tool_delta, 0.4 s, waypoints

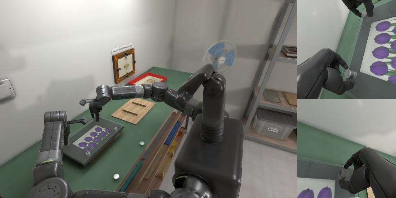R -308 575 765, -6 100 -5, -65 0 76, 18, tips 13 24 124, 16 69 126, 7 44 63, -9 42 56, -22 41 51. L -399 576 588, -15 99 -5, 32 0 -95, 17, tips 15 -25 124, 15 -70 125, 7 -44 66, -10 -42 59, -22 -40 53. Base. Camera 652, 1 50 87, 100 -1 0

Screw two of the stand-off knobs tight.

R501500499499480407501t501499500i499501500m500499507r500499507l501499505 L499500500494514430501t500501500i499500500m500501507r500501506l500500504
